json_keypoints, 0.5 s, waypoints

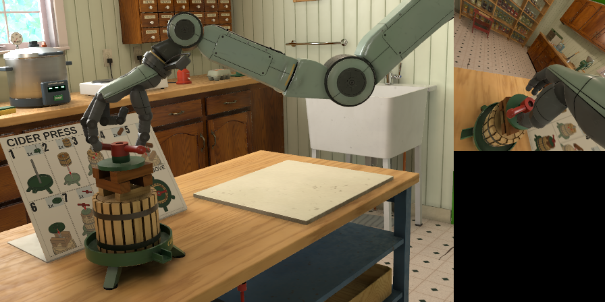R 819 -228 267, 13 -2 -99, 98 -16 13, 63, tips 21 15 149, 31 97 150, 8 98 150, -13 48 80. Base. Camera 967 839 482, -33 -92 -23, -94 35 -5
{"arm": {"points": [802.8, -225.8, 385.9, 778.2, -221.2, 261.4, 859.3, -234.5, 272.5], "thumb": [21.0, 15.4, 148.9], "index": [31.1, 97.4, 149.8], "middle": [8.3, 97.7, 150.1], "ring": [-13.3, 48.2, 79.8]}, "base": [0.0, 0.0, 0.000]}

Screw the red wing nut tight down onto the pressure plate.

{"arm": {"points": [818.2, -227.7, 383.0, 777.8, -221.1, 262.8, 859.7, -234.5, 263.2], "thumb": [19.9, 14.9, 148.9], "middle": [8.4, 97.9, 150.2], "ring": [-13.3, 48.2, 79.6]}}
